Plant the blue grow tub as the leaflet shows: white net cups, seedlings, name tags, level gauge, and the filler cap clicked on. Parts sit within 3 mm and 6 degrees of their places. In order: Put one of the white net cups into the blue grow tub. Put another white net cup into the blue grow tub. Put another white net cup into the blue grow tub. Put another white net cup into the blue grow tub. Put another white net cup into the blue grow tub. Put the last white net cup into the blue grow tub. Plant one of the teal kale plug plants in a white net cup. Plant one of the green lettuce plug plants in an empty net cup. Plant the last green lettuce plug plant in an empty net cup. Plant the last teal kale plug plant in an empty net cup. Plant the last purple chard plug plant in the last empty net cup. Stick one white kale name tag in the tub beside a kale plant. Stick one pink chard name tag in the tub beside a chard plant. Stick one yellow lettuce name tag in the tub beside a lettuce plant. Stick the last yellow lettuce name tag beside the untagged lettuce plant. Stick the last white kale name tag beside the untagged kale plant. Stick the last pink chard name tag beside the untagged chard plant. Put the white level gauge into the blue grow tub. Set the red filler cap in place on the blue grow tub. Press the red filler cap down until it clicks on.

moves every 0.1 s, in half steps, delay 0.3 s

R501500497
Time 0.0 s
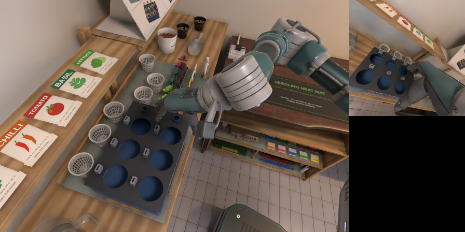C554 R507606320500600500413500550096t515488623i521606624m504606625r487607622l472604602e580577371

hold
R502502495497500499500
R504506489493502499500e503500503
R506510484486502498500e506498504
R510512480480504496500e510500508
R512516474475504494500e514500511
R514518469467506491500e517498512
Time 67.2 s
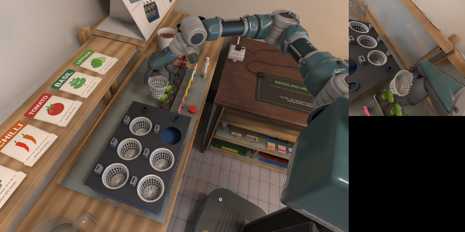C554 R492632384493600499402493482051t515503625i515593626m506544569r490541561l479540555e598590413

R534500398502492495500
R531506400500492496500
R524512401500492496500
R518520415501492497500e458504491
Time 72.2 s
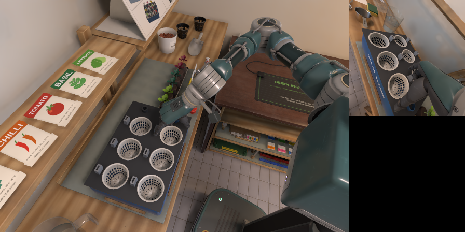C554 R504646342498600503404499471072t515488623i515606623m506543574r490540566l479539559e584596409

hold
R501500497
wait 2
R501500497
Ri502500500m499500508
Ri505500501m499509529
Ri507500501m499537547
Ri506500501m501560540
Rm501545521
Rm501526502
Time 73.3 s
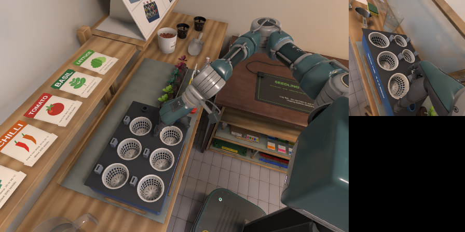C554 R504646342498600503404500471072t515488623i518606624m505544585r490540566l479539559e584596409

Rm500511499
hold
R502496504501500502500t500504501i500493501m500494500
R504488522500502504500t500509501i500487501m500488500
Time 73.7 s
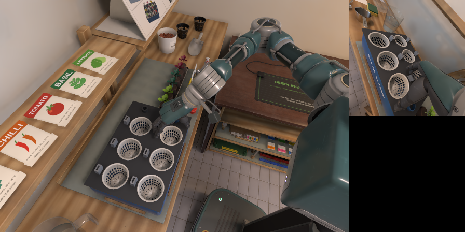C554 R504646342498600503404500471096t515488623i524606624m506599626r490540566l479539559e584596409

R506484546500502504500t500512501i500486501m500488500
R509488571499502507500t500513500i500489500m500488500
R508494589500504509500t500512500i500489500m500488500
R508498598501504511500t500512500i500489500m500488500
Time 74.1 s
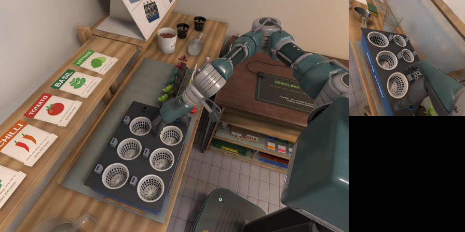C554 R504646344497600504404498471091t515492624i524598626m506598625r490540566l479539559e586596410

R508502598501504511500t500503500i500500499m500499500
R506504599500504509500t500505500i500499500m500499500r500500499l500500499
R506504599500504509500t500502500i500497500m500497500r500500501l500500501e566490500
R506504599501504511500t500504500l500500501e558492497
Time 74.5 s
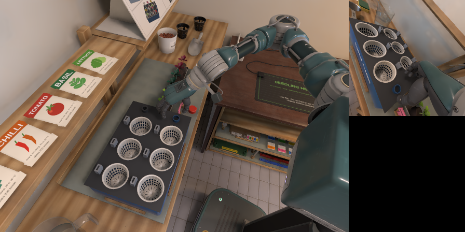C554 R506644362491600503404492473060t515508624i524583626m506583625r490540566l479539559e602594413

R508506598501504511500t500501500i500499500m500499500r500500501e551494496
R508508598501504511500t500505500i500499500m500499500r500500498l500500498e540498495
R505508597501504511500t500503500i500499500r500500499l500500499e529500495
R505512592501504511500t500503500i500497500m500497500
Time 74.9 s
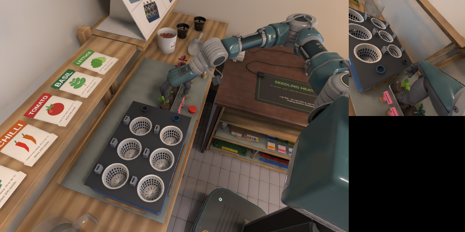C554 R507645383484599504404485476053t515512624i524580625m506580625r490540566l479539560e616593413

R504518580502504508500t499500500i500499500m500499500r500500501
R502518561501504506500
R502518537
R500510515501500502500
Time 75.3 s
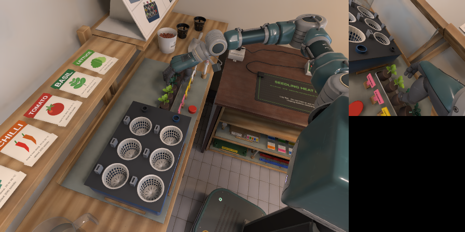C554 R508647404477597504405478479048t515516624i524578625m506578625r490540565l478539559e623593412

R500504500
hold
hold
hold
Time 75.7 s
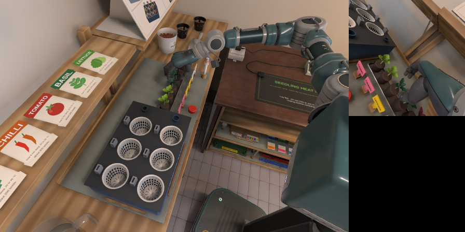C554 R508651414474596504405475480048t515515624i524578625m506578625r490540566l478539559e623594412

hold
hold
R500496496
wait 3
R497508499
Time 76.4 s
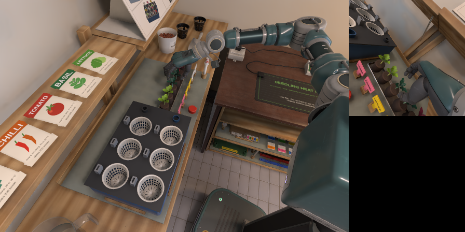C554 R508651414474596505405475480048t515515624i524578625m506578625r490540566l478539559e623594412

R495518498
R493528499
R492532497
R492532497
R493526499
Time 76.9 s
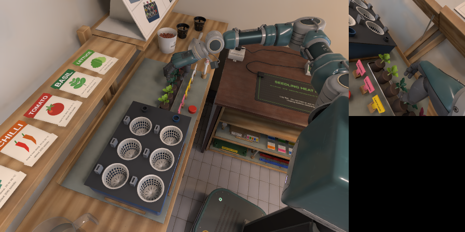C554 R507652414474596505405475480048t515515624i524578625m506578625r490540566l478539559e622595412

R497516497
hold
hold
hold
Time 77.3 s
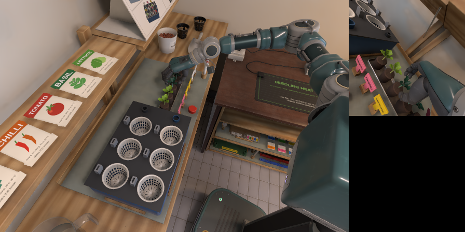C554 R505659415474596505405475480048t515515624i524578625m506578625r490540566l478539559e619597412

Rt500505500i500494500m500495500
Rt500511500i500489500m500489500
Rt500512500i500488500m500488500
Rt500502500i500499500m500499500
Rt501504499i500498499m500498499r500500498l501500499
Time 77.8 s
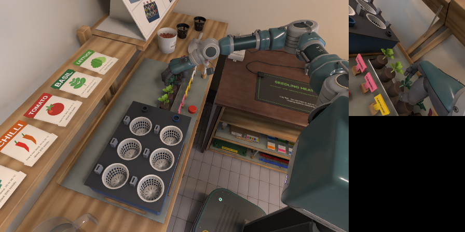C554 R505660414474596505405475480046t515516624i524577625m506577625r490540566l478539559e619598412

Rt500503500i500498500m500498500r500500501l501500500
Rt500503500i500496500m500497500r500501500
Rt500502500m500498500r500501498l500500499
Rr500500501l500500501
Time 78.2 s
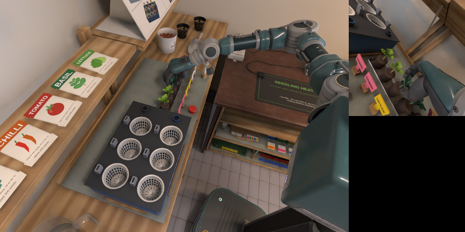C554 R505660414474596505405475480029t515525624i524569625m506569625r490540565l478539559e619598412

Rt500504499i500498499m500498499r500500499l500500499
R500488496r500500498l500501498
R502470495l501500497
R511448490502500499500r500500497l500501498
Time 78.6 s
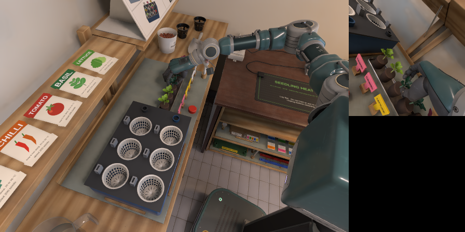C554 R505660414474596505405475480023t515528624i524565625m506566625r490541565l479539559e619598412

R531432481502498495500l500500498
R540426462503498492500r500501498
R537430437502496490500
R519440416500496491500e511478499
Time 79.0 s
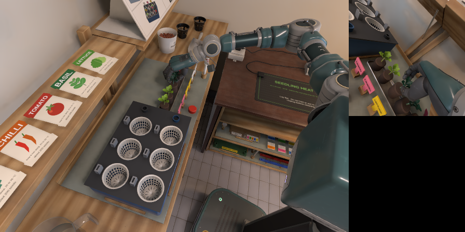C554 R506654414474596505405476480019t515531624i524564624m506565624r490541562l479540556e621596412

R496450405497496495500e488486503
R473462400e464492508
R458470400499496498500e443494511
R449472405500496500500
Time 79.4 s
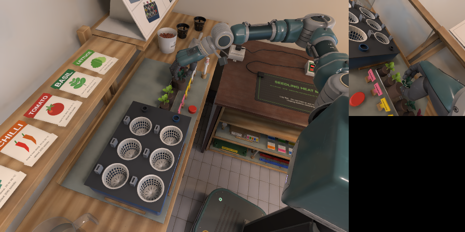C554 R513640403480598506404481477018t515531623i524564624m506565624r490541561l478540555e627591411

R444476407499496503500
R442478408498496505500
R440482409500494504500
R440484409500496504500
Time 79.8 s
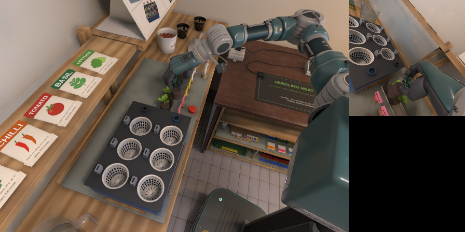C554 R505633382481598504405482475018t515531623i524564624m506565624r490541561l478540555e616589413

R439486407500496504500e406500486
R441490406500496504500
R443494405502496504500
R446498404500496504500
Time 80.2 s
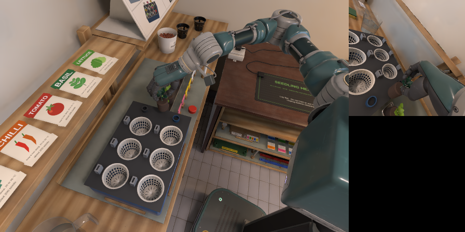C554 R492629364478597503406479472018t515531623i524564624m506565624r490541561l478540555e596590412

R449502400499496503500
R452504401499496503500e414506456
R454506400501496502500e415506449
R456506399501494502500e419508445
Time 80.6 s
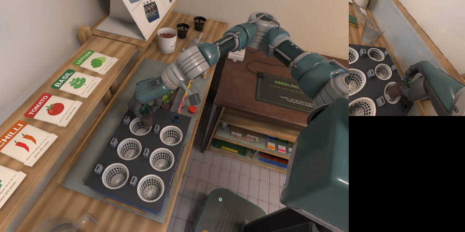C554 R480628344475597502408477469018t515531623i524564624m506565624r490541561l478540555e575591407

R456510401e425508442
R461510410499496503500
R466514423
R473516437499498503500
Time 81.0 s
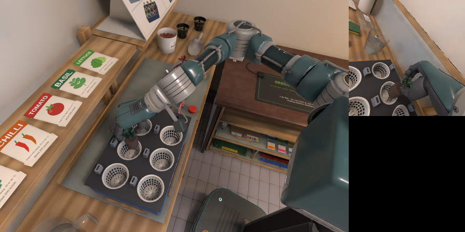C554 R470629323475597501409477466018t515531623i524564624m506565624r490541561l478540555e557593396

R479518450501498502500
R487514466501498502500
R494510483
hold
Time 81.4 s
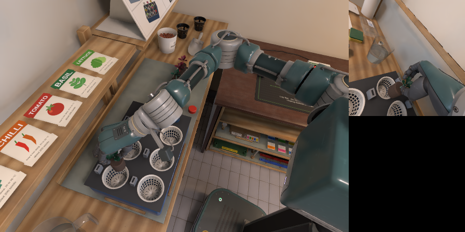C554 R462632307474597499410476465018t515531623i524564624m506565624r490541561l478540555e545595384

hold
hold
hold
hold
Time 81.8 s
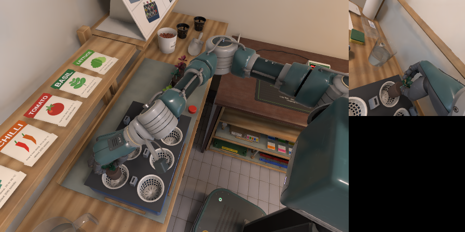C554 R460635303474596500410475464018t515531623i524564624m506565624r490541561l478540555e542597381

hold
R502500499
hold
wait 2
R502520495499500503500
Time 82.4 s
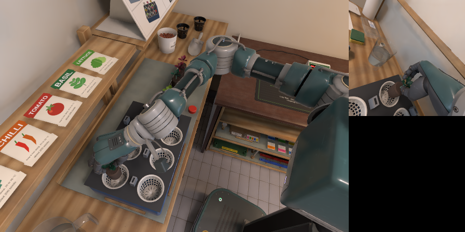C554 R460635303473596499410475464018t515531623i524564624m506565624r490541561l478540555e542597381

R501544493498500505500
R500562496e508542498
R501564497499500503500e507538497
R501560497e507534497
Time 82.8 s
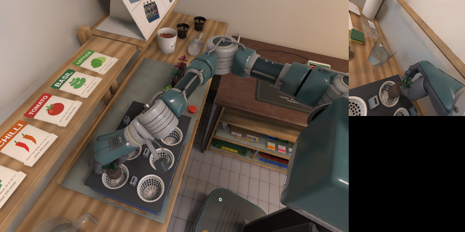C554 R460636303473596499410474464018t515531623i524564624m506565624r490541561l478540555e542598381

R501552497
R501532497
R503516497
R501506497
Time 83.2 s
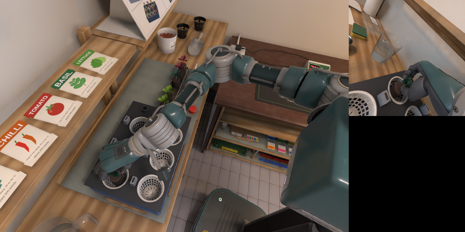C554 R460649303471596498411472464018t515531623i524564624m506565624r490541561l478540555e544607381

R501506497
R501504497t500497501i500501501m500501501r500499503l500500502
hold
Rr500500502
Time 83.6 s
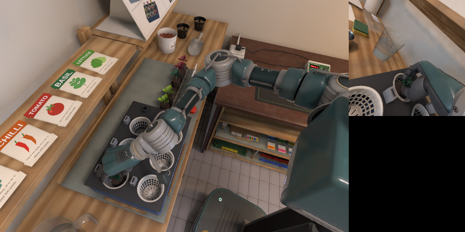C554 R460654302471596498411472464018t515531623i524564624m506564624r490541561l478540555e545610380

Rr500500502l500500502
Rt500497500i500503500m500502500r500500502
Rt500493500i500507500m500507500
Ri500507500m500506500r500500502l501500501
hold
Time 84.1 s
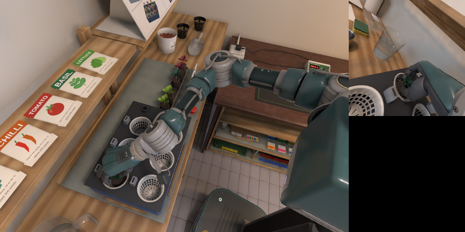C554 R460654302471596498411472464022t515529624i524565625m506566625r490541564l478539558e545610380

hold
Rl500500501
hold
R501496497t500499500
R501492497
hold
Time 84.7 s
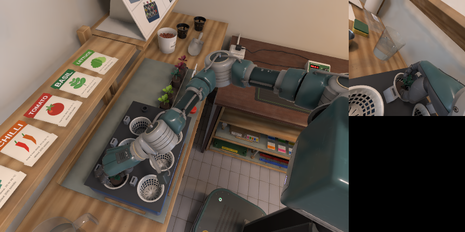C554 R460654302471596498411472464034t515523624i524572625m506572625r490541566l479539559e545610380

hold
hold
R499496498t500494500i500506500m500506500
R497492497
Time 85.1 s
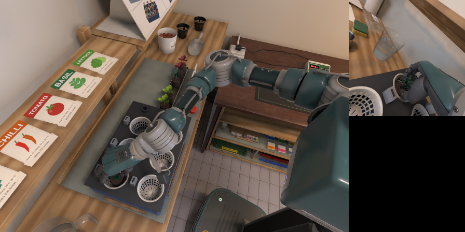C554 R460653302471596498411472464035t515522624i524572625m506572625r490541566l479539560e544610380

R498492496m500505500
R501492497
R504492498
R504490500
R506486499
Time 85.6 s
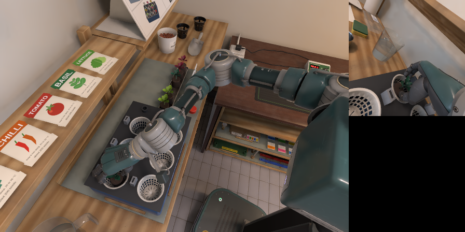C554 R459652302471596498411472464046t515517624i524578625m506577625r490541566l479539560e544609380

R506482499
R504478498
R503472501
R508466512
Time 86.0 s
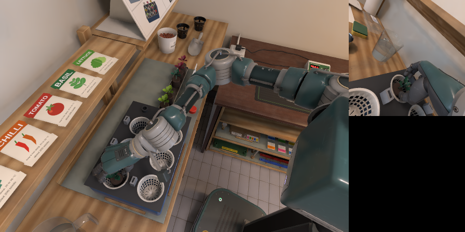C554 R460650303471596498411472464047t515516624i524578625m506578625r490541566l479539560e544608380

R513464529e514470526
R525472559502502499500e534470546
R536482582502504499500e557480562
R543492597499504498500e573488567
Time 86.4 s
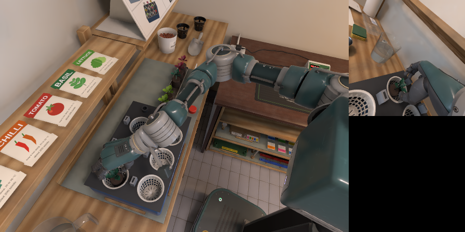C554 R461645304471596498411472464047t515516624i524578625m506578625r490541566l479539560e545605382

R544498601499504498500e581488566
R544500601e585486560
R544502599501504497500e586488553
R544502599e588482547
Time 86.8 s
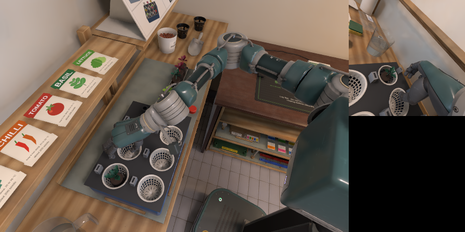C554 R468640320471596499410472466047t515516624i524578625m506578625r490541566l479539560e556600394

R544504599500504500500e589482540
R544502601500504500500
R544504601501504497500
R542502600501504497500
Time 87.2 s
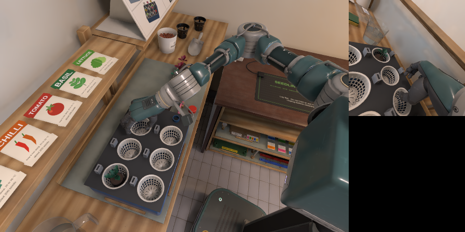C554 R477641342472596500409473468047t515516624i524578625m506578625r490541566l479539560e574597406

R542502600499504498500
R544504599499504498500
R544504599502504499500
R544502599502504499500e570482503
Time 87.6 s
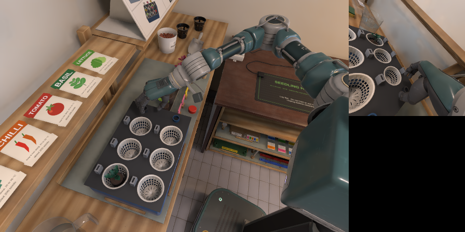C554 R486642364472596501408474471047t515516624i524578625m506578625r490541566l479539560e593594412

R544502601
R544502599499504498500
R544504599
R542504600502504499500
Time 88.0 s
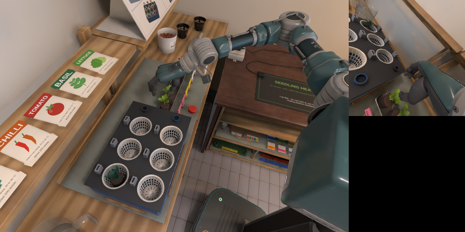C554 R495642385473596502407474473047t515516624i524578625m506578625r490541566l479539560e609591413

R542504600502504499500
R542506600502504499500
R542508600502504499500
R538514597
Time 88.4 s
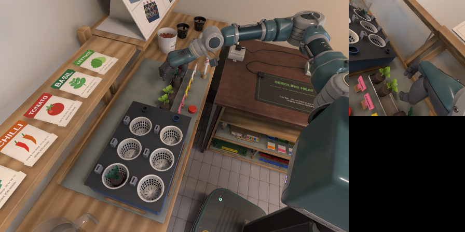C554 R504643407473596503406475476047t515516624i524578625m506578625r490541566l479539560e620590412

R533520590500502500500e502504499
R525524572500502500500
R515520551
R506514523502502499500
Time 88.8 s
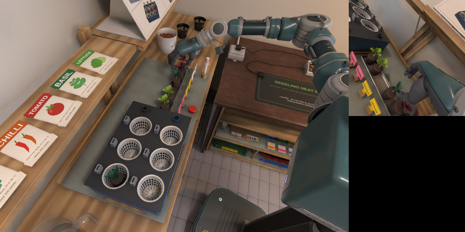C554 R513645429474596504406475479047t515516624i524578625m506578625r490541566l479539560e625592411

R503506505
hold
hold
hold
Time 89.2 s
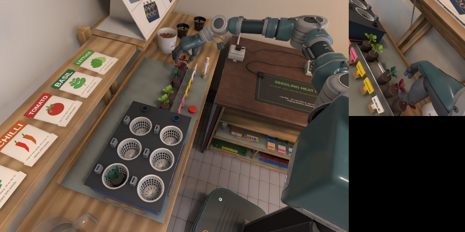C554 R516650441474596504405475480047t515516624i524578625m506578625r490541566l479539560e624593412

hold
hold
R500496496
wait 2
R500498496
hold
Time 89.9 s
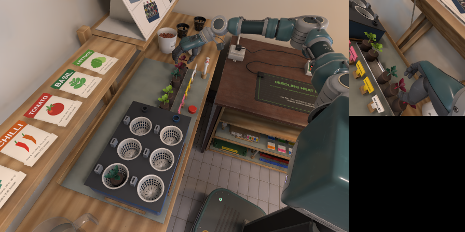C554 R517650441474596505405475480047t515516624i524578625m506578625r490541566l479539560e624593412

R498500496
R498508496
R497520497
R496528500
R491532500
R491530500
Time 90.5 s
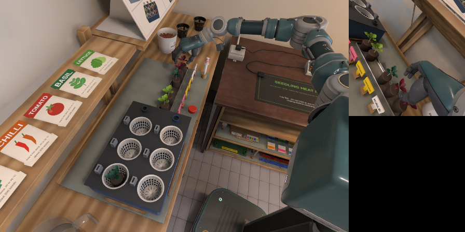C554 R516651441474596505405475480047t515516624i524578625m506578625r490541566l479539560e624594412

R492526497
R497516497
hold
hold
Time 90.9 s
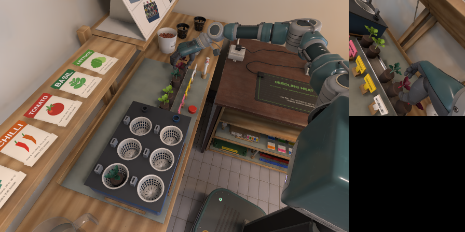C554 R514658442474596505405475480047t515516624i524578625m506578625r490541566l479539560e621596412

R501498497
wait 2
Rt500504500i500497500m500497500
Rt500510500i500491500m500491500
Rt500512500i500488500m500488500
